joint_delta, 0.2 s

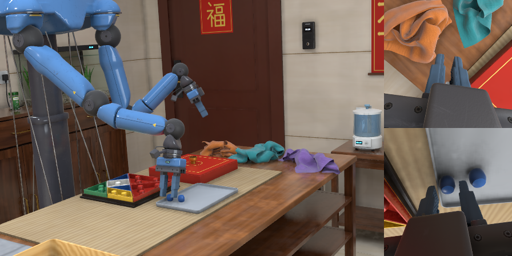R joints -13 42 37 -17 -82 -80, 648 -146 860, 3 -29 -96, 99 11 0, 34. L joints 35 2 130 0 -106 -2, 413 454 1036, 35 26 -90, 55 -83 -2, 13. Torso joints 747. Base. Camera 1698 -1468 1386, -57 80 -18, 82 57 -6

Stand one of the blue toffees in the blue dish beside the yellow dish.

R500501499500500500466 B500500500
